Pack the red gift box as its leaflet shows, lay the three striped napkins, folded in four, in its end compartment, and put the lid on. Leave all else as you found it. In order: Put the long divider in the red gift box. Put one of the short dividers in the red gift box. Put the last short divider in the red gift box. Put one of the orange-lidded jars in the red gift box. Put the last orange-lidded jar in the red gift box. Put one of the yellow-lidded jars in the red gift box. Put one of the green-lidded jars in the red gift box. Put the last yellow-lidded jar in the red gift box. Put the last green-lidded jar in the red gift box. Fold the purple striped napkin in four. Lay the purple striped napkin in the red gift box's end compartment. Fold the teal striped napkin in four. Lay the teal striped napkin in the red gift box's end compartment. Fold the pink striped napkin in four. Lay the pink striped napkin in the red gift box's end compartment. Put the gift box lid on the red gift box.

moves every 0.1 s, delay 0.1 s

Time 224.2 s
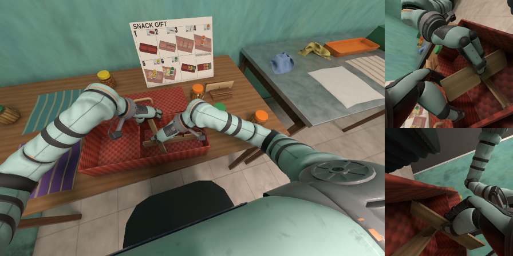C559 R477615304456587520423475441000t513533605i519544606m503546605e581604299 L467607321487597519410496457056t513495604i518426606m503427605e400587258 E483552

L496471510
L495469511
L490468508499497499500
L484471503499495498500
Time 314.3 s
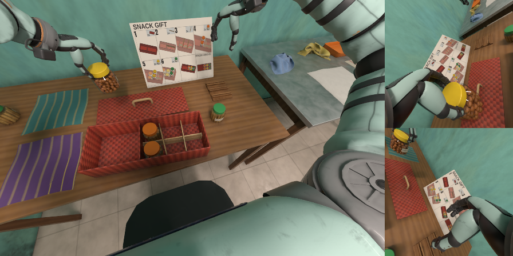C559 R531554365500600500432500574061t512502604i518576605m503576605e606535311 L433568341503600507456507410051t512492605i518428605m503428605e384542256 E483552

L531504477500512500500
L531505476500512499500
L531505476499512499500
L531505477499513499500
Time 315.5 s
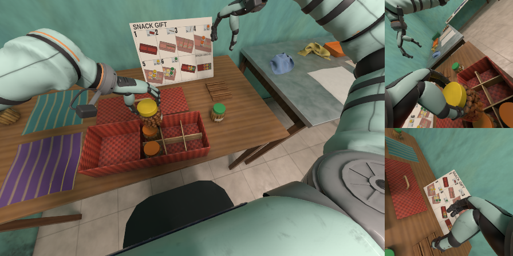C559 R530554365500600500432500574061t512502604i518576605m503576605e606535311 L475577312506600504415507448051t512492605i518428605m503428605e389548263 E483552

L529510478500510499500
L524513481500507500500
L520516484499505500500
L515516488500503499500t502482498
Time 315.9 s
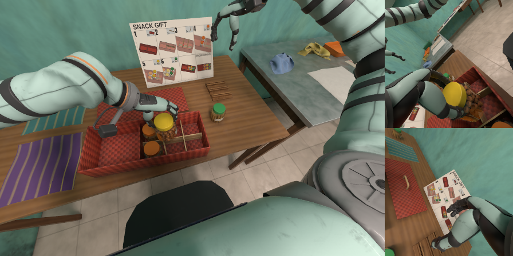C559 R530554365500600500432500574061t512502604i518576605m503576605e606535311 L487583303507600503409507460051t512492605i518428605m503428605e394552269 E483552

L511515491
L508512493500501500500
L505508495
L502503497
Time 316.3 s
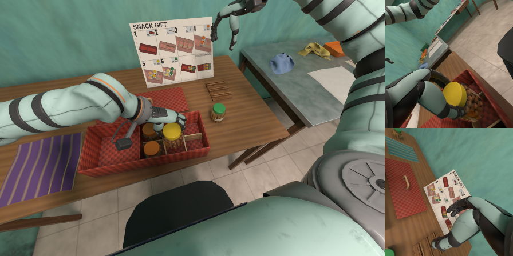C559 R530554365500600500432500574061t512502604i518576605m503576605e606535311 L492590300507600502408507462051t513492605i518428605m503428605e397558271 E483552

L500500498
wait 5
L499498499
hold
hold
L499502498
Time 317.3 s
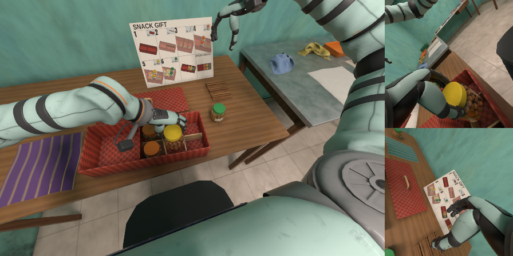C559 R530554365499600500432500574061t512502604i518576605m503576605e606535311 L492591300507600502408507462051t513492605i518428605m503428605e398559271 E483552

L499506498501500501500
L499509499502500501500
L499511499502500501500
L499511498
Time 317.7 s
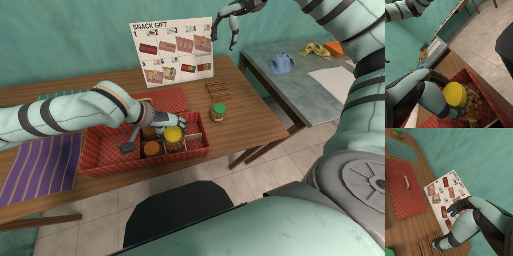C559 R530554365499600500432500574061t512502604i518576605m503576605e606535311 L492594300506600504408507462051t513492605i518428605m503428605e398561271 E483552

L500511498
L500512499
L500511498
L500509498
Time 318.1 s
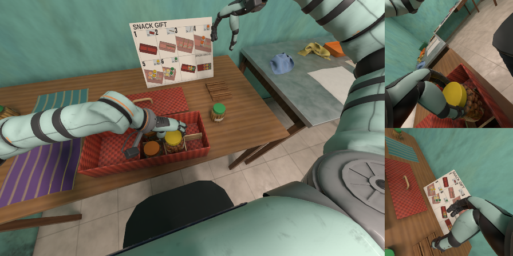C559 R530554365499600500432500574061t512502604i518576605m503576605e606535311 L492600300506600505408507462051t513492605i518428605m503428605e398565269 E483552

L499508499
L499506499
L500504499
hold
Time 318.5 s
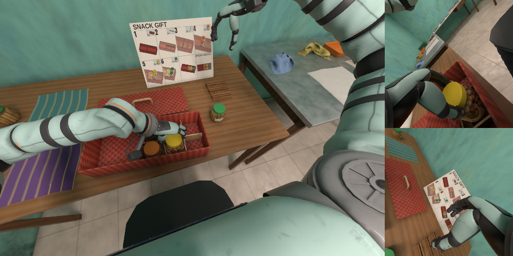C559 R530554365500600500432500574061t512502604i518576605m503576605e606535311 L492604300506600505408507462051t513492605i518428605m503428605e398569268 E483552

hold
hold
L499501498
L499504499
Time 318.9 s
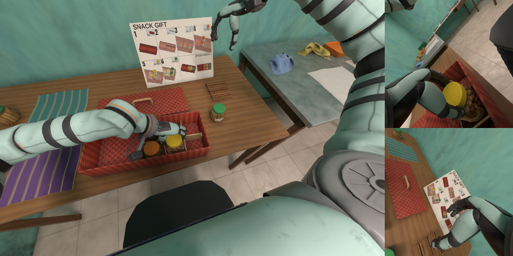C559 R530554365499600500432500574061t512502604i518576605m503576605e606535311 L492605300506600505408507462051t513492605i518428605m503428605e398569268 E483552

L499505499t500482498i499511500
L500504498
L500504498
L499504499t500481497i499512499m501507499
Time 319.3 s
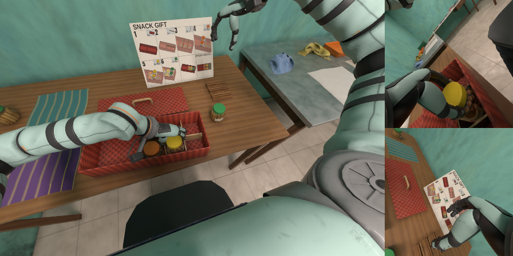C559 R530554365500600500432500574061t512502604i518576605m503576605e606535311 L492608300506600505408507462051t513491605i518428606m503428605e398571267 E483552

L498504499t501479497i499514499m501508499
L498504498t501477496i499515498
L498504498
L497504498t501478497i499514499
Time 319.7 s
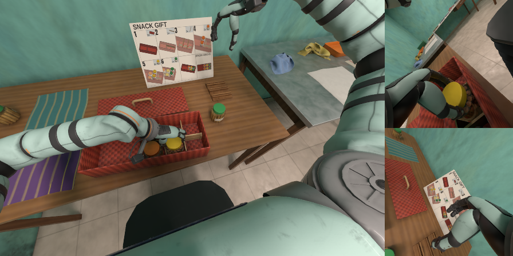C559 R530554365499600500432500574061t512502604i518576605m503576605e606535311 L491610300506600505408507462051t512491605i518428606m504428605e398573266 E483552

L497504498t501479497i499513499
L497504498t501480497i499512499m500507499
L499504499t501481497
L501504499e502508498
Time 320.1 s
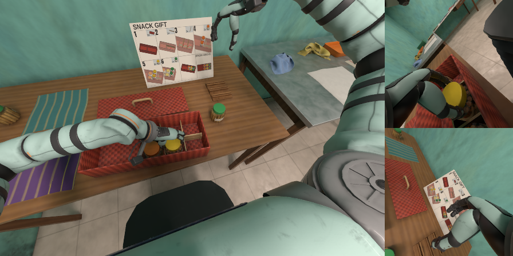C559 R530554365499600500432500574061t512502604i518576605m503576605e606535311 L490613299506600505408507462051t512492605i518428606m504428605e397574265 E483552

L501504499t501482498i499511500
L502503499
Li499511499
L500499499t502480497i499513499
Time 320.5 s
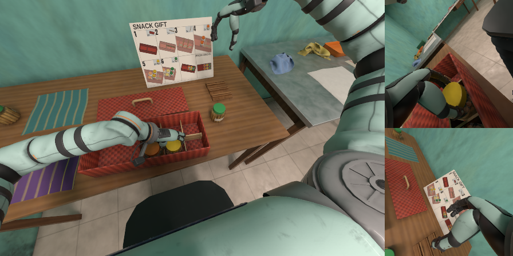C559 R530554365499600500432500574061t512502604i518576605m503576605e606535311 L491615299505600505408507462051t512492605i518428606m503428605e398577264 E483552

Lt502477496i499514498m501508498
hold
Lt501483498i499510499m500506499
Lt500494500i500503500m500502500
Lt500501500i500500501m500499500
Lt500501500i500499500m500499500
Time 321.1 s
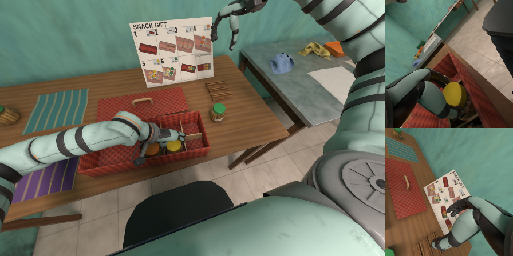C559 R530554365500600500432500574061t512502604i518576605m503576605e606535311 L491615300505600505408507462051t513492605i518428605m503428605e398577264 E483552

Lt500502500i500499500m500498500
Lt500502500i500498500m500498500
Lt500507500i500494500m500494500
Li500494500m500495500
Li500497500
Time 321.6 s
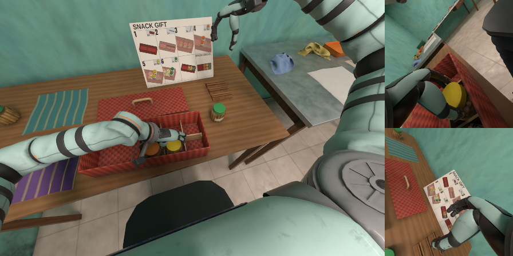C559 R530554365500600500432500574061t512502604i518576605m503576605e606535311 L491615300506600505408507462059t513496605i518424606m503424605e398577264 E483552

Lt500501500
hold
hold
L500493499
L500487499
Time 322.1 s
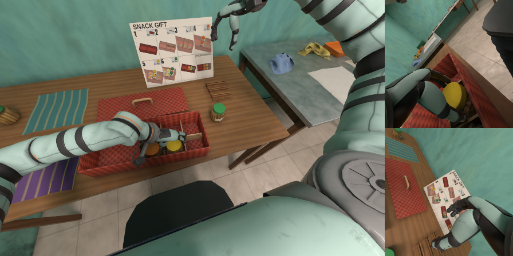C559 R530554365500600500432500574061t512502604i518576605m503576605e606535311 L491615300506600505408507462066t512500605i518421606m503421605e398577264 E483552

L500481499
L499476499
L499472499
L497469500500498500500
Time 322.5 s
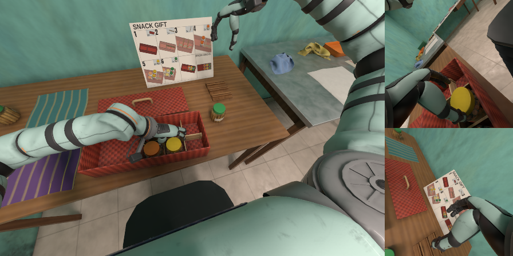C559 R530554365499600500432500574061t512502604i518576605m503576605e606535311 L491606300505600505408507462066t512500605i518421606m503421605e398572267 E483552

L491468505500495500500
L484470510499492500500
L478479515499488500500
L473489519499486500500
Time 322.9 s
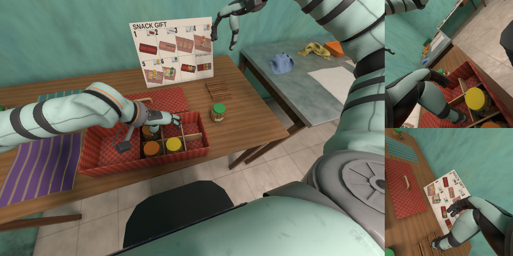C559 R530554365499600500432500574061t512502604i518576605m503576605e605535311 L486593303505600505412507453066t512500605i518421606m503421605e395561268 E483552

L471494520500485500500
L471496520500485500500
L471496519499485501500
L472496519499485501500
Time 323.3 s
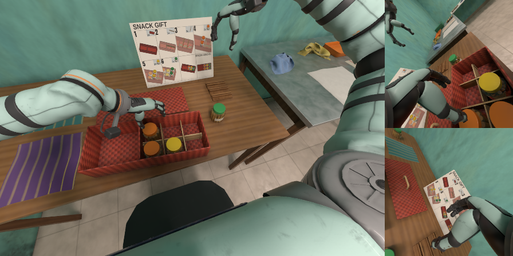C559 R530554365499600500432500574061t512502604i518576605m503576605e606535311 L473591313504600504425506434066t512500605i518421606m503421605e389557262 E483552

L472496520500485500500
L472496520500485500500
L472496519499485501500
L472496519499485501500
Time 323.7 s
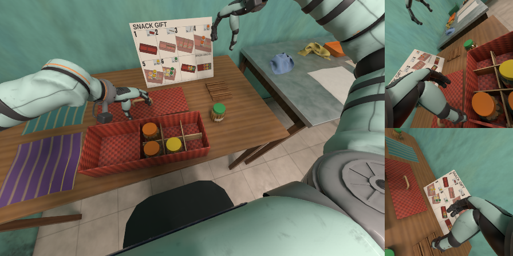C559 R530554365500600500432500574061t512502604i518576605m503576605e606535311 L460590322503600504442505418066t512500605i518421606m503421605e386554258 E483552

L472496520500485500500
L472496520500485500500
L472496519500485501500
L471496519500485501500
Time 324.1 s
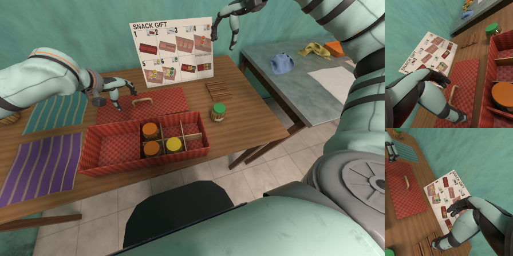C559 R530554365500600500432500574061t512502604i518576605m503576605e606535311 L448589331502600502463503407066t512500605i518421606m503421605e385551257 E483552

L472496520500485501500
L472496520500485501500
L472496519500485500500
L472496519499485500500
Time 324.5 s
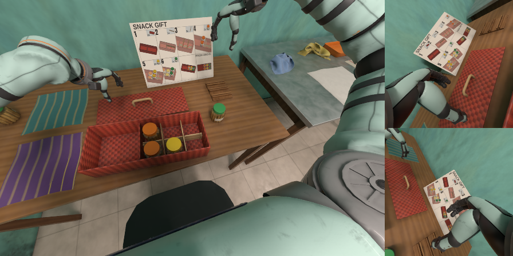C559 R531554365500600500432500574061t512502604i518576605m503576605e606535311 L435588340501600502485502401066t512500605i518421606m503421605e385550257 E483552

L473496519499486501500
L476496517500487501500
L479497515500488501500
L481497513500489501500
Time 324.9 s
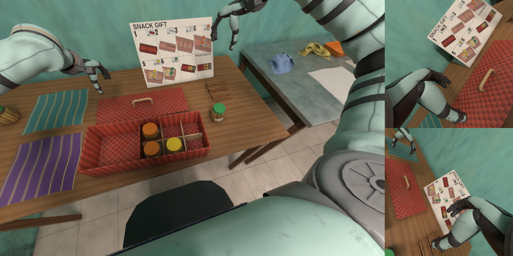C559 R531554365500600500432500574061t512502604i518576605m503576605e606535311 L423587349500600500506500400066t512500605i518421606m503421605e387548260 E483552

L484497511500491500500
L487497509501493500500
L490497506501495501500
L493498503500496501500
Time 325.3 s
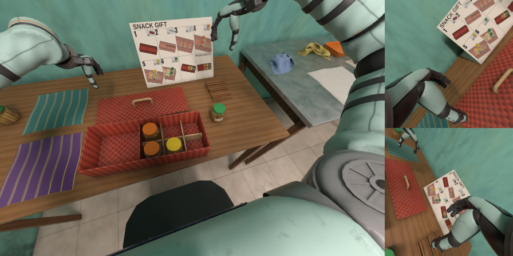C559 R531554365500600500432500574061t512502604i518576605m503576605e606535311 L416586354500600500519500402066t512500605i518421606m503421605e388548262 E483552

L497498501
hold
hold
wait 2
B500502500
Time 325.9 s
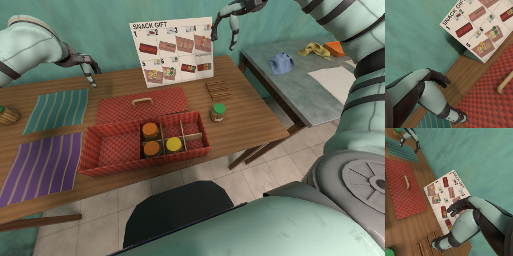C559 R531554365500600500432500574061t512502604i518576605m503576605e606535311 L415586355500600500522500402066t512500605i518421606m503421605e389547263 E483552

B500508500
B500516500
B500524500
L495500497 B500532500
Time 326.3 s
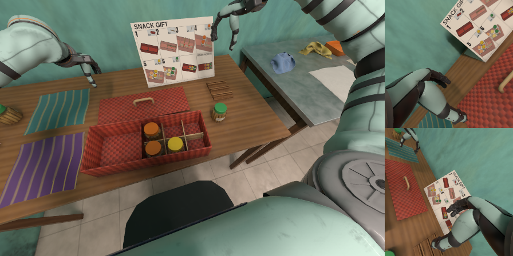C559 R530554365499600499432500574061t512502604i518576605m503576605e604534311 L414586354499600500522500402066t512500605i518421606m503421605e387547263 E483552

B500539500
B500546500
B500552500
B500557500
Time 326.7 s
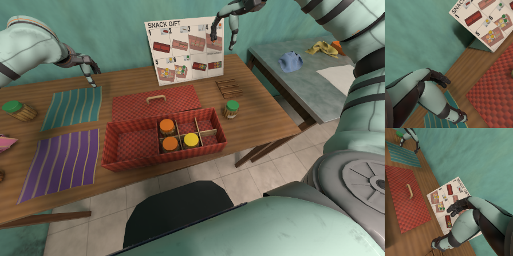C559 R530554365499600500432500574061t512502604i518576605m503576605e605534311 L414586354500600500522500402066t512500605i518421606m503421605e388547263 E483552

B500562500
B500565500
B500567500
B500568500
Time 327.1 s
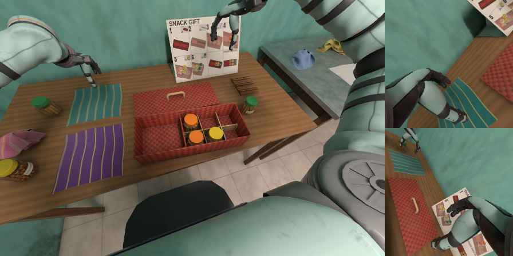C559 R530554365499600500432500574061t512502604i518576605m503576605e605535311 L414586354500600500522500402066t512500605i518421606m503421605e389547263 E483552

B500568500
B500567500
B500565500
B500562500
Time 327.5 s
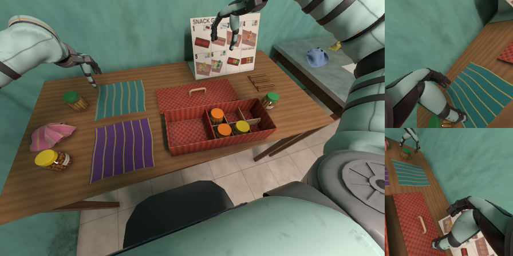C559 R531554365500600500432500574061t512502604i518576605m503576605e606535311 L415586355500600500522500402066t512500605i518421606m503421605e389547263 E483552

B500558500
B500553500
B500547500
B500541500
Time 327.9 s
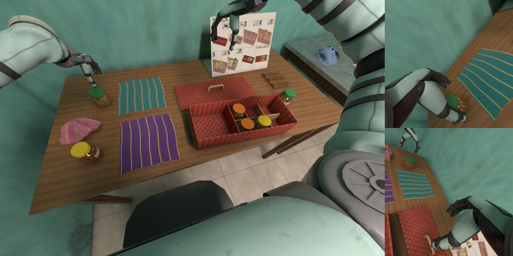C559 R531553365500600500432500574061t512502604i518576605m503576605e607535311 L415586355500600500522500402066t512500605i518421606m503421605e390547264 E483552

B500534500
B500525500
B500517500
B500509500
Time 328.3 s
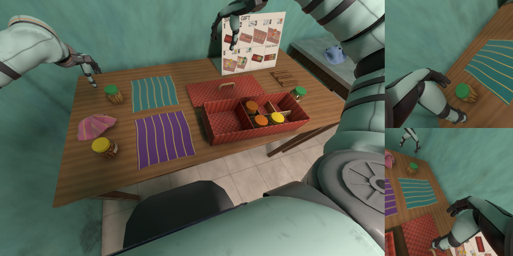C559 R531553365500600500432500574061t512502604i518576605m503576605e607535311 L415586355500600500522500402066t512500605i518421606m503421605e391547264 E483552

hold
hold
hold
hold
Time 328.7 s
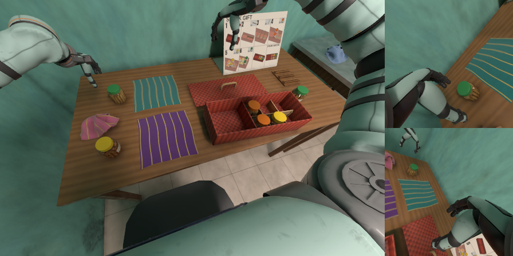C559 R531554365500600500432500574061t512502604i518576605m503576605e606535311 L415586355500600500522500402066t512500605i518421606m503421605e389547263 E483552

hold
L498502502t500504500i500497500m500497500
L498506506t500505500i500495500m500495501
L498509508m500496501
